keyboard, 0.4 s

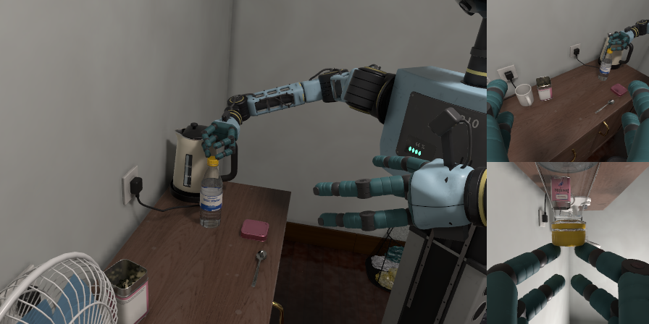R -49 438 1014, -29 28 -91, 95 0 -31, 13, tips 18 -15 130, 19 15 130, -19 11 130, -19 -11 130. L 163 230 443, -65 35 68, 72 -1 69, 112, tips 19 66 131, 19 -66 131, -19 -66 131, -19 66 131. Camera 679, 3 42 91, 100 -8 0

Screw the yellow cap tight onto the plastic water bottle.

R> d3 f2 s1 x4 index 0 -1 0 middle 0 -1 0 ring 0 1 0 L> d1
